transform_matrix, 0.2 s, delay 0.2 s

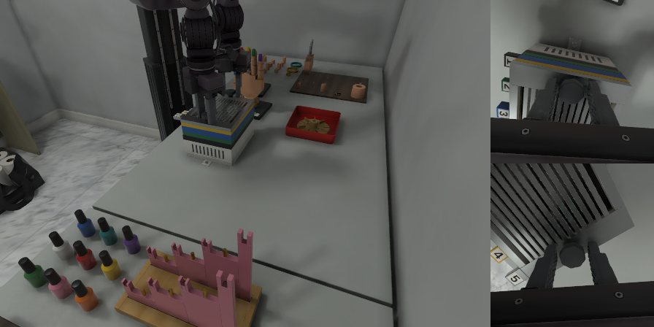R 496 -123 143, 0 0 -100, 99 11 0, 36. L 404 11 144, 0 0 -100, 75 66 0, 36. Base. Camera 1098 -413 495, -65 45 -61, 57 82 0
right matrix: -0.114 0.993 -0.005 0.496 0.993 0.114 0.003 -0.123 0.004 -0.004 -1.000 0.143; gripper: 0.036
left matrix: -0.664 0.748 -0.002 0.404 0.748 0.664 0.000 0.011 0.001 -0.002 -1.000 0.144; gripper: 0.036
base: 0.000 0.000 0.000

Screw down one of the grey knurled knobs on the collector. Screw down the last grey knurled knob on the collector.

right matrix: -0.845 0.535 -0.001 0.495 0.535 0.845 -0.001 -0.122 0.000 -0.002 -1.000 0.144
left matrix: -0.999 -0.046 -0.004 0.403 -0.046 0.999 -0.002 0.011 0.004 -0.002 -1.000 0.143
